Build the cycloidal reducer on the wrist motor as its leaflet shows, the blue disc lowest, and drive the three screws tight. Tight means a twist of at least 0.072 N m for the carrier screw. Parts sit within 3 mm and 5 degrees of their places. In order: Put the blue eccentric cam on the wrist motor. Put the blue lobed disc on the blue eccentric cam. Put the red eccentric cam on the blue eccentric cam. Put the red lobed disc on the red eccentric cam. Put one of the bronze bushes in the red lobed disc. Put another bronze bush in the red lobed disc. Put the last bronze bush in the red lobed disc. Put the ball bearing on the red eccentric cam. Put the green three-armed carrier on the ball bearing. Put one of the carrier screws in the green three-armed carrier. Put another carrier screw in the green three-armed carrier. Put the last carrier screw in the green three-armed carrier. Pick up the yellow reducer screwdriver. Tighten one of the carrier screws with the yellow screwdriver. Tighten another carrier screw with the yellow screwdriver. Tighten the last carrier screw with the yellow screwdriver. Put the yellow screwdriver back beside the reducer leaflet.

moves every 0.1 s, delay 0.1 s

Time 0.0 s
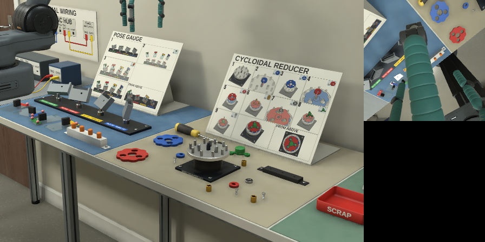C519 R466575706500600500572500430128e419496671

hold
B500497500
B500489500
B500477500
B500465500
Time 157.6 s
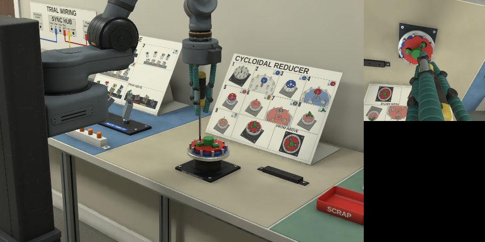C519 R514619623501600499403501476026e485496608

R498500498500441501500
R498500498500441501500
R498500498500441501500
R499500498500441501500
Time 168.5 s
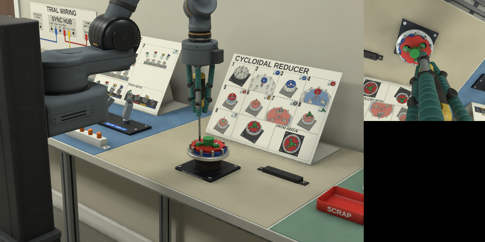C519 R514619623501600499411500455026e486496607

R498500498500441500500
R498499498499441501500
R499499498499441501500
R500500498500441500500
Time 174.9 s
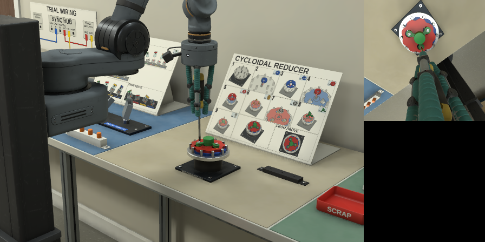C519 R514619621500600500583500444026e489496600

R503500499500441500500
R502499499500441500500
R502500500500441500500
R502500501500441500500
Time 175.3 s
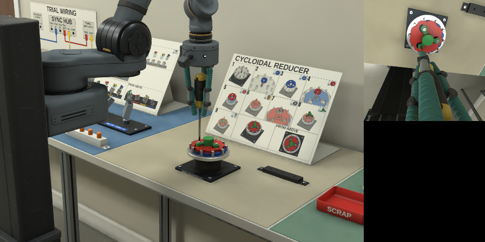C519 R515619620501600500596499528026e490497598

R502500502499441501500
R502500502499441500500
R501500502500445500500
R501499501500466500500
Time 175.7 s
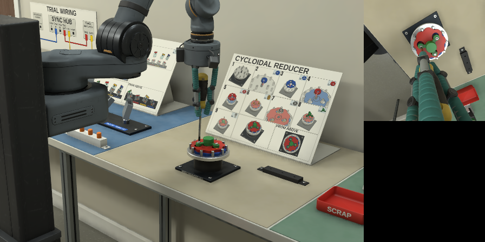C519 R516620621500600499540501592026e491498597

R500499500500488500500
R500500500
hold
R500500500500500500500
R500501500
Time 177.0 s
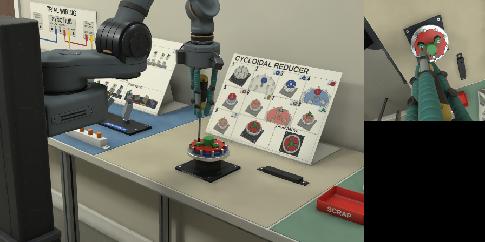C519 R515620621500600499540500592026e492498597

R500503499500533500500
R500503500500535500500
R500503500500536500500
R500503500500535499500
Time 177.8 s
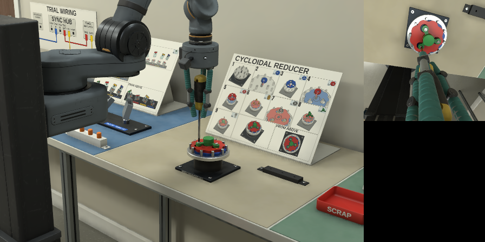C519 R514620620500600500599500514026e491497599

R500503501500535499500
R500503501500536500500
R500503501501536500500
R500503501501536500500
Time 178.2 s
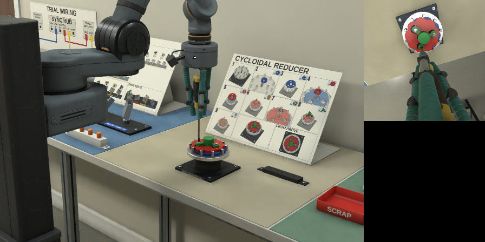C519 R514620620500600499593500463026e490497600

R500503502500535499500
R501503502500535499500e501502503
R501503502500534500500
R501500500501488500500
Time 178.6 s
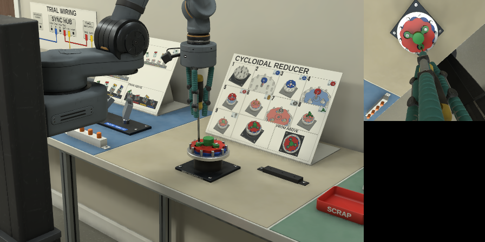C519 R513620621500600499563499422026e489497602

hold
R501500500500489500500
hold
hold
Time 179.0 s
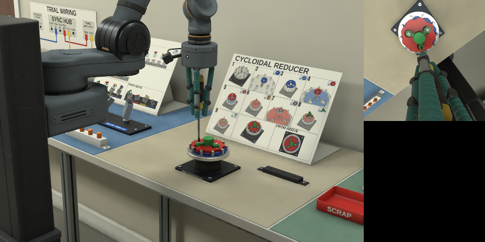C519 R513620621499600499575500433026e490497600

R500502500500509499500
R500503500501518499500
R501503500501514499500
hold
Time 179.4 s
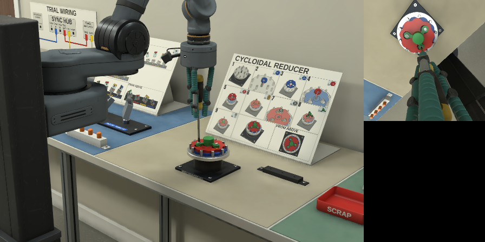C519 R513620621500600500563500423026e490497601

hold
R501503501500504499500
R501503501500508499500
hold
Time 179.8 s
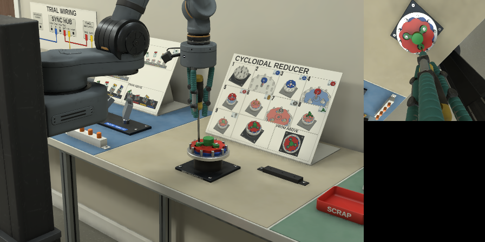C519 R513620621501600500560499420026e489496601

R502503500500503500500
hold
hold
R501498500
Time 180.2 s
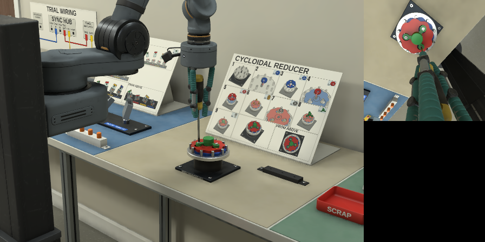C519 R513620621500600500557500418026e490497601

R501494500500499499500
R502492500500492499500
R502490500500483499500
R502492501500467500500
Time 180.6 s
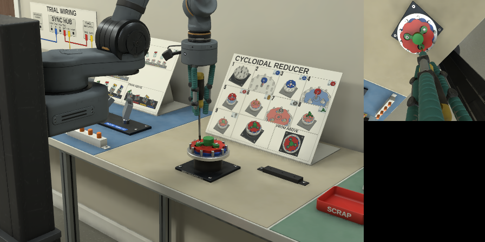C519 R514618621501600499563499423026e488496600

R506492504499454500500
R509495506499449500500
R510498508500448501500
R511499509500447501500
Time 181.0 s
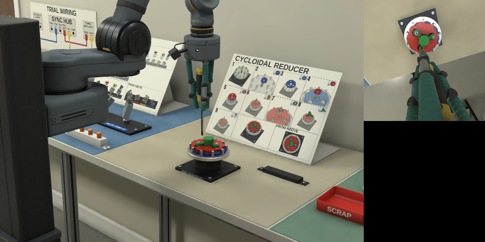C519 R516616623501600499598499479026e488496598

R511500509500447500500
R511500510500447500500
R511500511500447500500
R510502510500448499500
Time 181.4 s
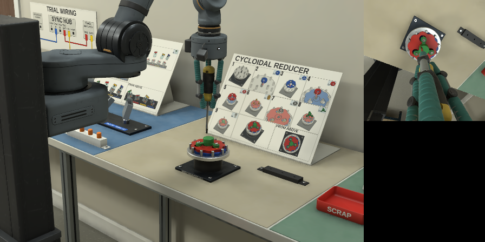C519 R521616627500600499584500554026e492498599

R509503510500449499500
R506505507500457500500
R503506503500467500500
R501504501500482499500
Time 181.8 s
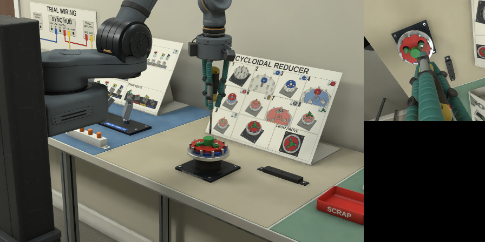C519 R524618631500600499531501595026e495501601

hold
R500499500500499500500
hold
hold
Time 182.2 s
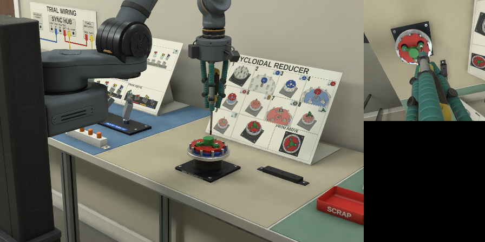C519 R525618631501600499520500598026e495502602

R500502500
R500504500
R500505500
R500504500500504500500
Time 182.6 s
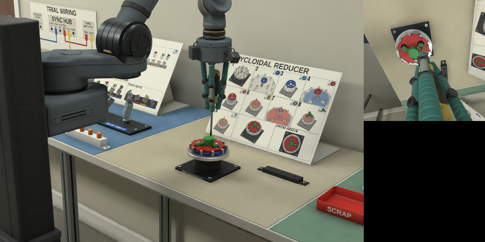C519 R525619631501600499520500598026e496502602

R500503499500524500500
R500502498500546500500
R499502498500557500500
R499502499500560500500
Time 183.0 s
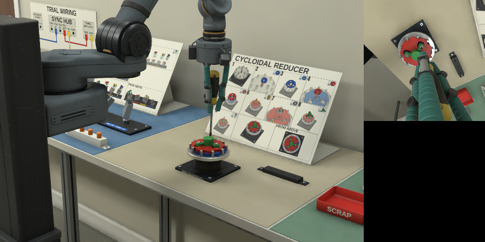C519 R524620630500600500561500579026e496502603

R499502499500560500500
R499502500500560500500
R499502500501559499500
R499502500501559499500
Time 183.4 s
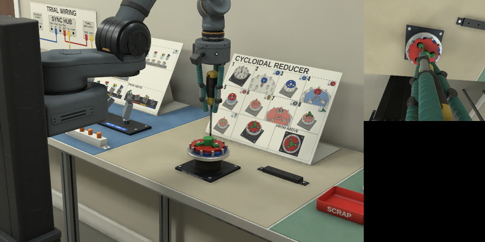C519 R523620630500600499600500503026e495501604

R499502501500560499500
R500502502500560500500
R500502502500560500500
R500502502501560499500
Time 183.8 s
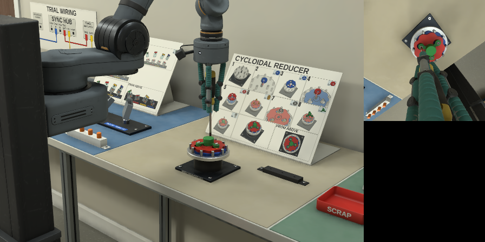C519 R522620630500600499566499425026e494500606

R501502502501559499500
R502502502500559499500
R502502502500560499500
R502502502500560499500
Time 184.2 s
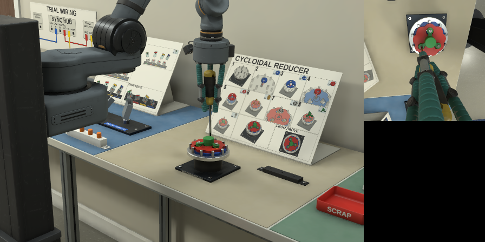C519 R522620631499600499485499401026e493500609

R503502501501560499500
R503502501500560499500
R503502501500560499500
R503502500499559499500
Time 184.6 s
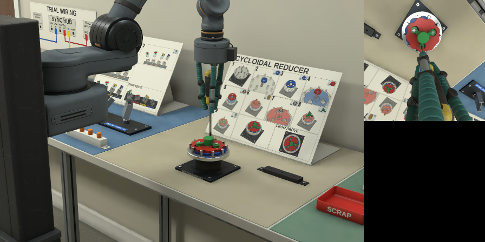C519 R523620632500600500414500449026e492500611

R504502500500559499500
R504502499500556499500
R502499499500536499500
R501496500500509499500
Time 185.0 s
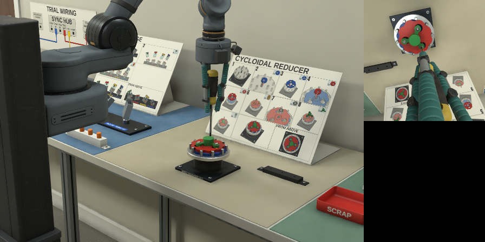C519 R524620632500600500404500528026e491501614

R500495500499478499500
R498497500499454500500
R497500499499443500500
R498501499500441501500
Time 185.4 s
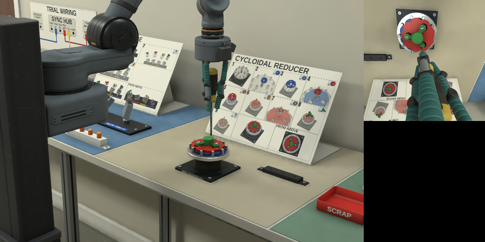C519 R523619632501600499401501487026e490500613

R498500499500442501500
R498499499500442501500
R498499498500441500500
R498500498500441501500
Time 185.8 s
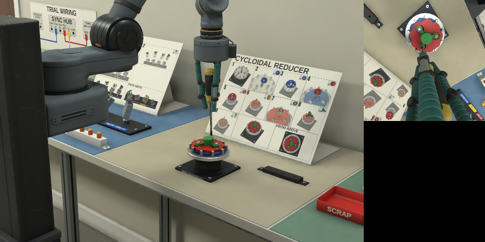C519 R523619632501600499447500415026e491499611

R499500498500441501500
R500500497500441501500
R501500497500441500500
R501500498500441500500
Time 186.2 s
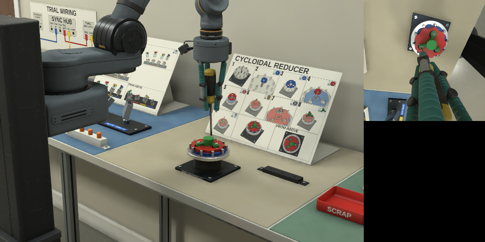C519 R522619631500600500531500405026e492499608

R501500498499441500500
R501500498499441500500
R502500499500441501500
R503500500500441501500
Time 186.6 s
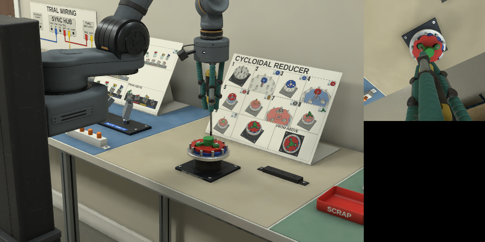C519 R523619630501600499593499463026e493500606

R503500500500441500500
R502500500500441500500
R502499501499441500500
R502499501499441500500
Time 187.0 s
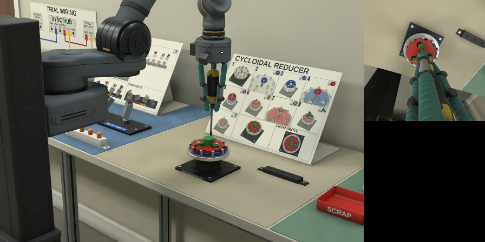C519 R524619630500600500588500548026e495501604

R502500502500441500500
R501500502500445500500
R501500501500466500500
R500500500500488500500
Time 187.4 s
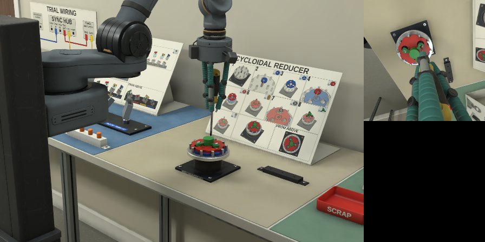C519 R525619631500600499525501597026e496502603

hold
hold
R500501500500499500500
R499502500
R500503501
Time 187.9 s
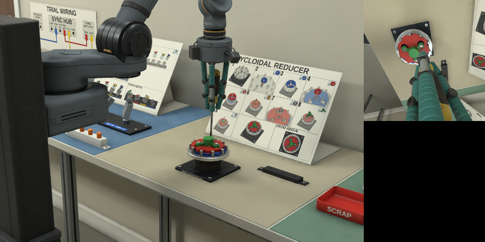C519 R525619631500600499520501598026e496502603

R500504500500504500500
R500503499500525499500
R499502498501547499500
R499502498501557500500
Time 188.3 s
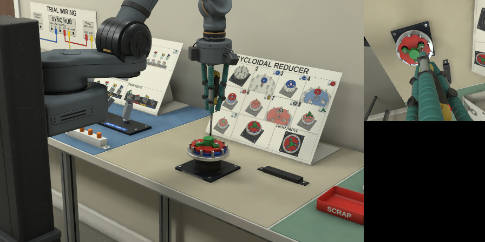C519 R524620630500600499534500594026e496502603

R499502499500559501500
R499502500500560501500
R498502500500560500500
R498502500501560499500
